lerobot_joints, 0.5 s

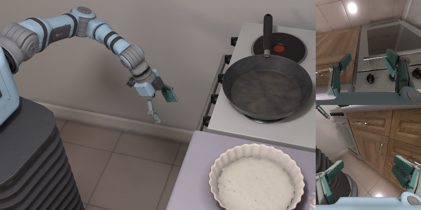R joints 7 40 56 -69 77 -96, 396 -316 806, 44 80 -40, 84 -53 -13, 120. L joints -12 67 112 52 -67 25, 366 439 860, 39 6 -92, -4 100 5, 90. Torso joints 345. Camera 1035 -572 2144, -39 57 -72, 87 49 -8
{"right_j1.pos": 7.5, "right_j2.pos": 39.9, "right_j3.pos": 56.1, "right_j4.pos": -68.9, "right_j5.pos": 76.6, "right_j6.pos": -96.0, "right_grip.pos": 100, "left_j1.pos": -11.9, "left_j2.pos": 67.2, "left_j3.pos": 111.9, "left_j4.pos": 52.4, "left_j5.pos": -67.0, "left_j6.pos": 24.8, "left_grip.pos": 75, "t1.pos": 345.3}

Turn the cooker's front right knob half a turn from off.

{"right_j1.pos": 7.4, "right_j2.pos": 39.9, "right_j3.pos": 56.2, "right_j4.pos": -68.9, "right_j5.pos": 76.6, "right_j6.pos": -96.0, "right_grip.pos": 100, "left_j1.pos": -24.4, "left_j2.pos": 70.0, "left_j3.pos": 99.9, "left_j4.pos": 41.0, "left_j5.pos": -27.2, "left_j6.pos": 30.4, "left_grip.pos": 64, "t1.pos": 345.2}
